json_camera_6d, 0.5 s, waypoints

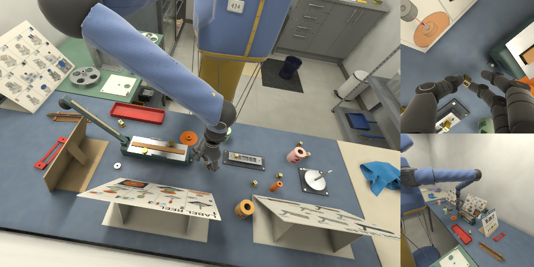R 26 137 838, -11 57 82, -61 -69 39, 22, tips 0 -19 177, 15 39 178, -15 12 177. Base. Camera 825, 11 -56 -82
{"arm": {"position": [0.026, 0.137, 0.838], "rotation": [-0.783, 0.455, -0.424, -0.612, -0.686, 0.394], "gripper": 0.022, "thumb": [0.000, -0.019, 0.177], "index": [0.015, 0.039, 0.178], "middle": [-0.015, 0.012, 0.177]}, "base": [0.000, 0.000, 0.000]}

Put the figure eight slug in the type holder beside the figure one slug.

{"arm": {"position": [0.032, 0.126, 0.823], "rotation": [-0.791, 0.446, -0.418, -0.601, -0.694, 0.397], "gripper": 0.007, "thumb": [0.000, -0.013, 0.175], "index": [0.015, 0.039, 0.178], "middle": [-0.015, 0.005, 0.174]}, "base": [0.000, 0.000, 0.000]}
